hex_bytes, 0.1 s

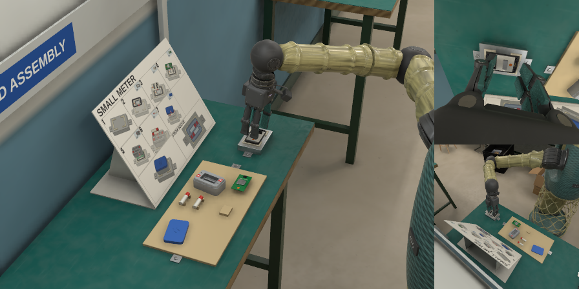R 95 1067 1586, -11 99 6, -52 0 -86, 49. Camera 1936, -1 58 81, 100 1 0

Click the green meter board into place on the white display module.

8608D67DE7DE7219BA898
